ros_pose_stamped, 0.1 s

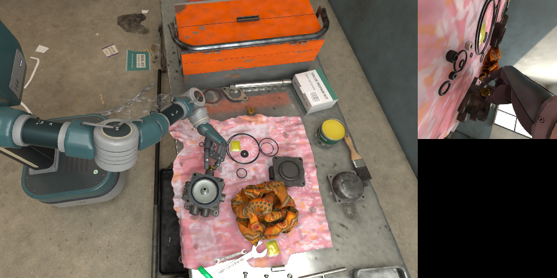R 614 -252 55, -32 -85 -42, 94 -35 1, 2, tips 0 34 125, 30 58 126, 7 45 71, -10 41 64, -21 40 58. Camera 553 -514 862, 8 40 -91, 99 -15 2
pose: {position: {x: 0.6143, y: -0.2524, z: 0.0545}, orientation: {x: 0.693, y: 0.477, z: -0.443, w: 0.309}}
gripper: {position: 0.0022}
thumb: {thumb_x: 0.0000, thumb_y: 0.0342, thumb_z: 0.1250}
index: {index_x: 0.0296, index_y: 0.0580, index_z: 0.1260}
middle: {middle_x: 0.0068, middle_y: 0.0448, middle_z: 0.0714}
ring: {ring_x: -0.0101, ring_y: 0.0410, ring_z: 0.0643}
little: {little_x: -0.0211, little_y: 0.0399, little_z: 0.0578}

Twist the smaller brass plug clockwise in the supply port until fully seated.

pose: {position: {x: 0.6144, y: -0.2521, z: 0.0543}, orientation: {x: 0.693, y: 0.477, z: -0.443, w: 0.309}}
gripper: {position: 0.0000}
thumb: {thumb_x: 0.0079, thumb_y: 0.0411, thumb_z: 0.1244}
index: {index_x: 0.0254, index_y: 0.0508, index_z: 0.1242}
middle: {middle_x: 0.0069, middle_y: 0.0447, middle_z: 0.0705}
ring: {ring_x: -0.0102, ring_y: 0.0409, ring_z: 0.0638}
little: {little_x: -0.0206, little_y: 0.0399, little_z: 0.0580}
